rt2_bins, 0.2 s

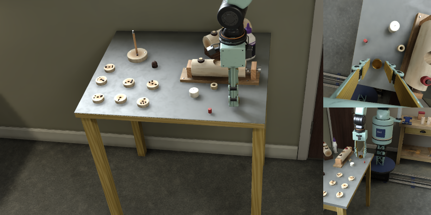R 764 -70 35, 0 0 -100, 8 -100 0, 59. Camera 636 1213 1109, 23 -72 -65, -97 -20 -12

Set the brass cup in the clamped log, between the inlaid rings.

0 128 128 128 128 128 128 206
